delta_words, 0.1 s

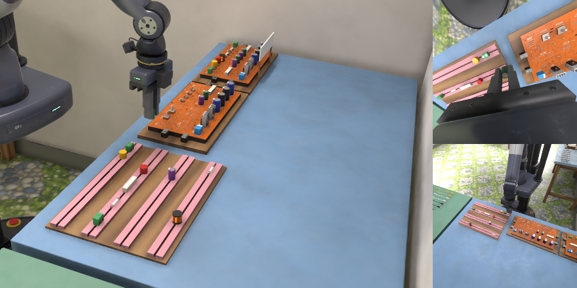R -118 596 1114, -1 100 0, 47 1 88, 15. Base. Camera 696, 3 52 85, 100 -6 0

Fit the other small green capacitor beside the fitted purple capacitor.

R right 22 away 35 ccw 25 close 15
